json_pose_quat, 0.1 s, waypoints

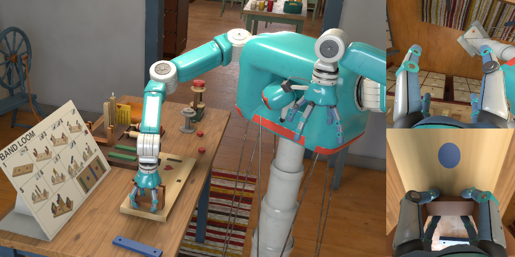R 531 -164 36, 2 1 -100, 24 97 2, 62, tips 0 -37 123, 35 0 122, 0 39 123, -38 0 123. L 348 271 434, 0 0 -100, 0 -100 0, 126, tips 0 73 123, 73 0 123, 0 -73 123, -73 0 123. Base. Camera 1258 755 915, -63 -63 -46, -73 68 6
{"right": {"position": [0.531, -0.164, 0.036], "rotation": [0.007, 0.119, 0.993, 0.007], "gripper": 0.062, "thumb": [0.000, -0.037, 0.123], "index": [0.035, 0.000, 0.122], "middle": [0.000, 0.039, 0.123], "ring": [-0.038, 0.000, 0.123]}, "left": {"position": [0.348, 0.271, 0.434], "rotation": [0.000, 1.000, 0.000, 0.001], "gripper": 0.126, "thumb": [0.000, 0.073, 0.123], "index": [0.073, 0.000, 0.123], "middle": [0.000, -0.073, 0.123], "ring": [-0.073, 0.000, 0.123]}, "base": [0.000, 0.000, 0.000]}

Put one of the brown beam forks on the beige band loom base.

{"right": {"position": [0.529, -0.164, 0.082], "gripper": 0.063, "thumb": [0.000, -0.039, 0.124], "index": [0.039, 0.000, 0.124], "middle": [0.000, 0.038, 0.123]}, "left": {"position": [0.349, 0.271, 0.434], "rotation": [0.000, 1.000, 0.000, 0.000]}}
